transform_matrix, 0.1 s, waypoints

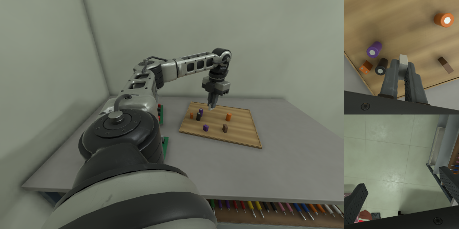R 353 -196 374, 0 0 -100, 0 100 0, 110. L 415 552 99, 1 1 -100, 31 -95 -1, 11. Base. Head 72 33. Camera 68 85 407, 26 79 -55, 95 -31 0
right matrix: -1.000 0.000 -0.001 0.353 0.000 1.000 0.001 -0.196 0.001 0.001 -1.000 0.374; gripper: 0.110
left matrix: 0.952 0.307 0.006 0.415 0.307 -0.952 0.013 0.552 0.010 -0.010 -1.000 0.099; gripper: 0.011
base: 0.000 0.000 0.000
head: 1.256 0.582

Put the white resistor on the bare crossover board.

right matrix: -1.000 0.000 0.000 0.353 0.000 1.000 0.001 -0.197 0.000 0.001 -1.000 0.374
left matrix: 0.982 0.186 -0.003 0.325 0.186 -0.982 0.005 0.578 -0.002 -0.005 -1.000 0.100; gripper: 0.000
head: 1.245 0.584
